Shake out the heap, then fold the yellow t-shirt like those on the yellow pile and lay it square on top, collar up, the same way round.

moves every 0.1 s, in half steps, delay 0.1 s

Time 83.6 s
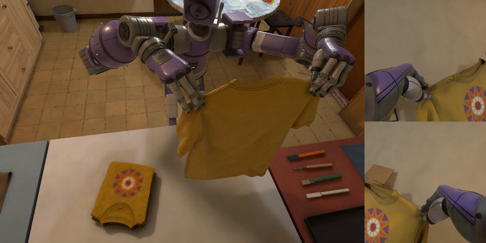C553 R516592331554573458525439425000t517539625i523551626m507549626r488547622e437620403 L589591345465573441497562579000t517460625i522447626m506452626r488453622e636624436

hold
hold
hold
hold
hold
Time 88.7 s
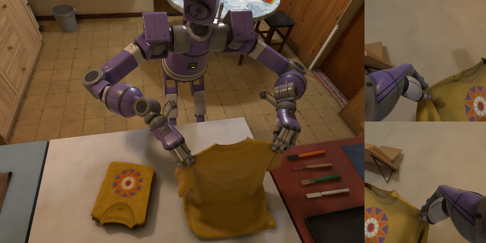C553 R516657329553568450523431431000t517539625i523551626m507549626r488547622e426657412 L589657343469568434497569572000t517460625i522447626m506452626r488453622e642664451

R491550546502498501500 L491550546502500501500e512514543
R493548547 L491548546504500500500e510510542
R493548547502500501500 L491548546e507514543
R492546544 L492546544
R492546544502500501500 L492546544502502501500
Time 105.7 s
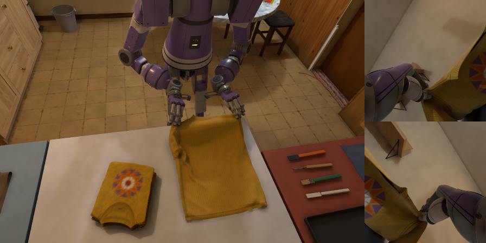C553 R507692394486544411521413454000t518539625i523551626m507549626r488547622e447675488 L577692407546543423502587550000t517460625i522447626m506452625r488453622e594675519

R501496509492512505500 L498498506496488492500
R500498506494510504500 L498498506496490494500
R500498504494510504500 L498498506496490494500e490504492
R499498504494510504500 L498498506498490495500
R499500504497508503500 L499500504498494495500e499502491
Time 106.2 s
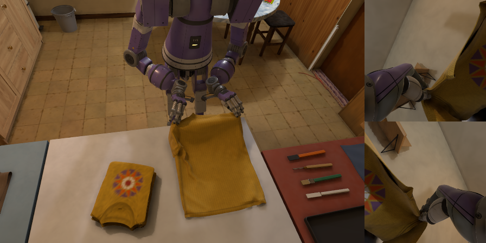C553 R507691395476538411520412458000t518539625i523551626m507549626r488547622e452676490 L576691408555538426503588547000t517460625i522447626m506452625r488453622e590676518

L499502502499498497500
R500500500
hold
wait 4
R500500500501498503500 L502500501503502499500
R500500500502494505500 L502500501503504497500
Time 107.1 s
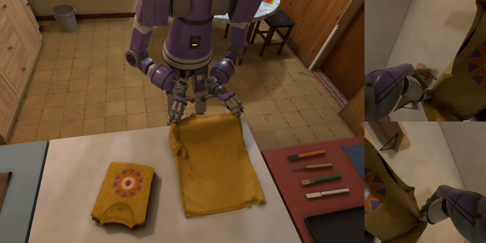C553 R507691396473537411520412458000t518539625i523551626m507549626r488547622e453677490 L576692409557537427503588547000t517460625i522447626m506452625r488453622e590677517

R497500501502492505500 L501500503504506495500
R497500501502492505500 L499500502504508495500
R499502502504492508500 L499500502506510496500
R499502502504490508500 L501500503507510494500
R499500504504490508500 L501500503507510494500
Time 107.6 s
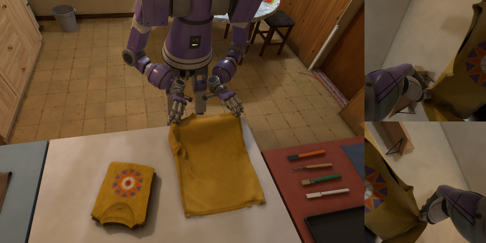C553 R507692396477538410527414457000t518539625i523551626m507549626r488547622e449675490 L576692409554538425509586550000t517460625i522447626m506452625r488453622e594675519

R497502503504490508500 L500502504507510494500
R497502503504490508500 L500502504507510494500
R498502506504488508500 L500502504507512494500
R498502506505488510500 L500502506507512494500
R498502506505488510500 L500502506507512494500
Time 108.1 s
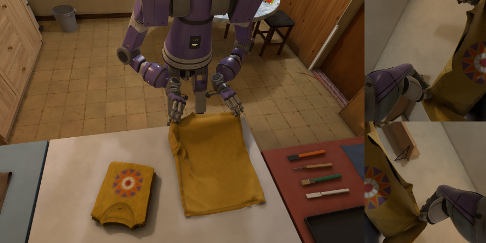C553 R506692397484539409539418458000t518539625i523551626m507549626r488547622e441672489 L576692410547540422521581554000t517460625i522447626m506452626r488453622e601672521

R498504506504488508500 L500504506505512491500
R499506508502490507500 L499506508505510493500
R500512511502492507500 L496514511504508495500
R501520515500492506500 L495520513502508494500
R500528517499492504500 L493528514500508494500
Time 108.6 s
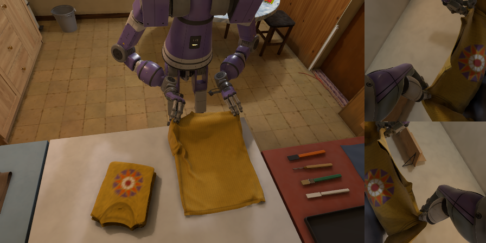C553 R506694399489541409548422459000t518539625i523551626m507549626r488547622e437669488 L575694412543541420530578556000t517460625i522447626m506452626r488453622e606669522

R502534518500494504500 L490532515501508496500
R504536518500494504500 L490536515501506496500
R506536519499494504500 L490536515501506496500
R504534518499494504500 L490534515501506496500
R503528514500496504500 L493528514501504496500e505500493
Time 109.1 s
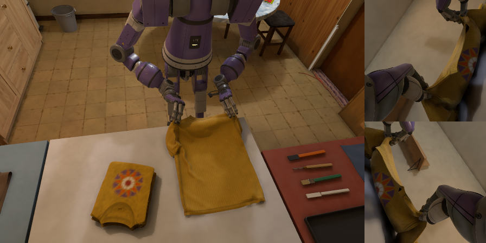C553 R507704404494539408554424464000t518539625i523551626m507549626r488547622e436669488 L572704417539540417538576554000t517460625i522447626m506452626r488453622e607669522

R501516509501498503500 L495518509
R501504503
hold
hold
hold
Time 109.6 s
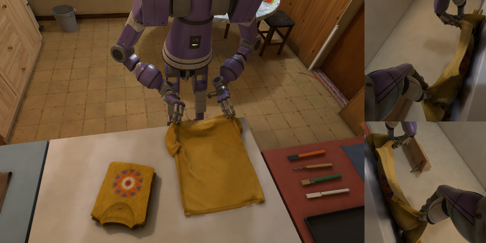C553 R508707406495540408556425464000t518539625i523551626m507549626r488547622e436669488 L571707418538540417539575554000t517460625i522447626m506452626r488453622e607669521

hold
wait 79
R496504505499496497500 L502504505499504502500
R493510508500494496500 L502510511498506506500
R491514512500494494500 L503512514498506506500
R491512512500492494500 L503512514498508506500
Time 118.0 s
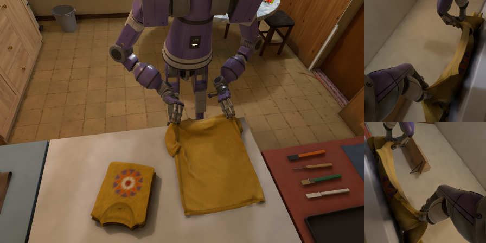C553 R507708407498540408555424466000t518539625i523551626m507549626r488547622e435668487 L572708420535540415539576552000t517460625i522447626m506452626r488453622e609668521

R491514514501492492500 L505514515497508507500
R491514514501492492500 L504516517497508507500
R489516513501492492500 L504516517497510507500
R491516514501490492500 L504516517499510508500
R491516514501490492500 L504516517499510508500
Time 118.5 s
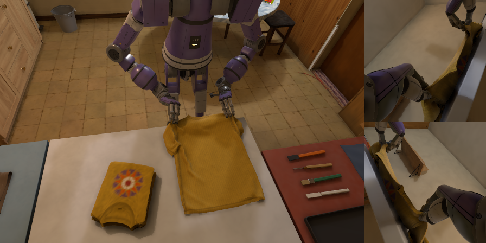C553 R505712411509540409552420470000t518539625i523551626m507549626r488547622e432667485 L572712424525540412538580547000t517460625i522447626m506452626r488453622e612667520

R491514512502490490500 L503514514496510509500
R491514512502492490500 L503514514496508511500
R491514512500494487500 L503514514498506512500
R493514512502494488500 L501514513498506512500
R493512512502494488500 L501512513498506512500
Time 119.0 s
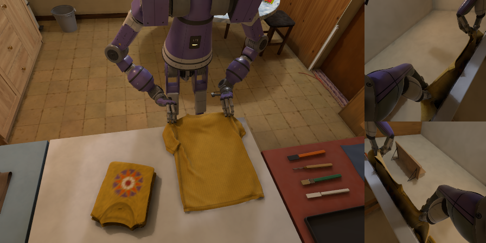C553 R503716415520539410545415473000t518539625i523551626m507549626r488547622e431666483 L573716428514540409533585542000t517459625i522447626m506452626r488453622e614666518

R492512510502494488500 L502512511498506512500
R495512509502494488500 L502512511498506512500
R495510509502494490500 L503510510498504512500
R495510509502496490500 L503510510498504510500
R495508507502496490500 L501508509497506507500
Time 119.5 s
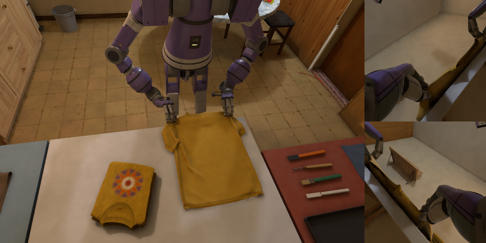C553 R502719418530538413537411474000t518539625i523551626m507549626r488547622e431666481 L573719431504538408524589538000t517459625i522447626m506452626r488453622e614666517

R496508505502496490500 L501508509497506507500
R496506505501496492500 L502506505499504508500
R498506506500496494500 L501504503499502508500
L501502503
hold
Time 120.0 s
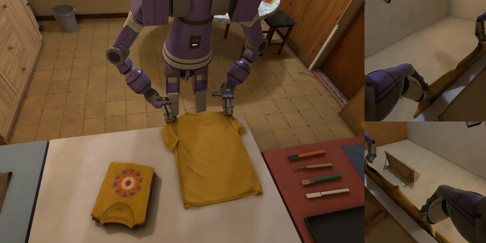C553 R501721419536537414532409474000t518539625i523551626m507549626r488547622e432667480 L573720432498537407519591536000t517459625i522447626m506452626r488453622e614667516

hold
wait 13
Rt501530486i496483492m497493495r499503500 Lt502472486i497517492m499507495r499497500
Rt499510495i498499498m498504498r499511501 Lt500492495i498502498m499493499r499489501
Rt497488499i499516501m499521501r499520502 Lt498513499i499486499m499481500r499480501
Rt498481500i499519500m500521500r499521500 Lt498520500i498482500m500478501r500481500
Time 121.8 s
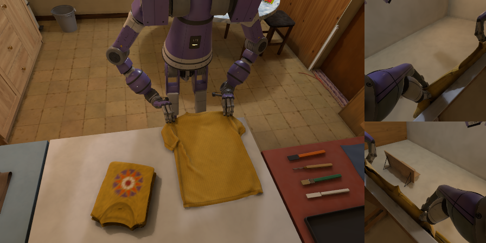C553 R501721419536537414532409474000t517540624i523554626m505551625r487553622e432667480 L573720433498537407520591536000t517459624i522445626m504449624r487447622e614667516

Rt498477500i498518499m499519500r501515499 Lt499524500i499483499m500482500r501488499
Rt499488500 Lt500513501m500490500r501492499
Rt500497500i499503499r501504499 Lt500504500i500497499m500496500r501495500
Rm500501500r500502500 Lt500499500r500496500
hold
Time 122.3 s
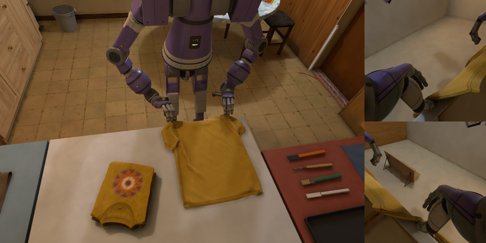C553 R501721419536537414532409474037t515521625i521573625m504573625r488572621e432667480 L573720433498537407520591536037t515480624i521427625m504427625r488428622e614667516

hold
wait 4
R499498504501500498500 L500500504
R498496512 L500498513499502502500
R494496517501498498500 L499496519
R492496521 L500496522499502502500
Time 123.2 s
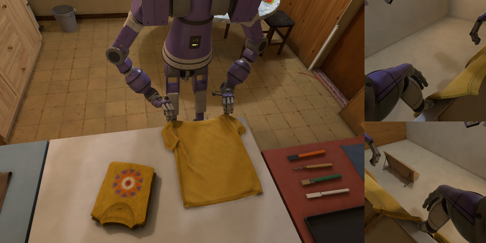C553 R501720421536537414531409474037t515521625i521572625m504573625r487573622e432667481 L573720434497537407519591536036t515479624i521427625m504427625r487427622e614667516

R489496524501498498500 L501496526501502503500
R485498524501498498500 L502496529501502503500
R483498522501498498500 L507498528499502502500
R483498522501498498500 L509498527499502502500
R483498522501498498500 L508498524499502502500
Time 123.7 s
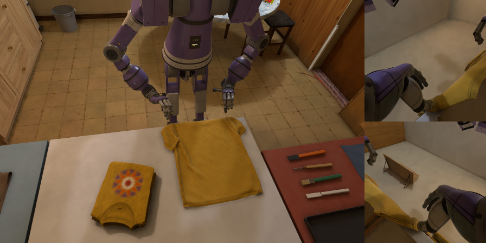C553 R497719427538537415530408474037t515521625i521572625m504573625r487573622e429664483 L574719442495537407518592535036t515479624i521427625m504427625r487427622e616664520

R482500519501498498500 L509500521499502502500
R488500510 L508500514
hold
R500500500
L500500500
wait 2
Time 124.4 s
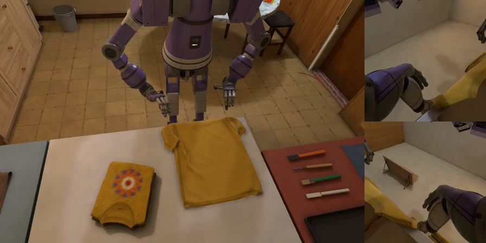C553 R494719430540537416529408474037t515521625i521572625m504573625r487573622e427663484 L576719445494537407518592535036t515479624i521427625m504427625r487427622e617663521

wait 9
R501482498505498498500t500502499r500498500 L504484500503502503500t500504500i500496500m500496500r500495500e520486497
R501462498508498496500t500506499i500498500m500499500 L509468499506504507500
R500450496510498495500t500502500m500498500 L512458496508504507500r500496500
R499446491512498496500t500502500i500499500m500499500 L514454497508504507500
R500442487513498494500t500506499i500497500m500498500 L515448493508504507500
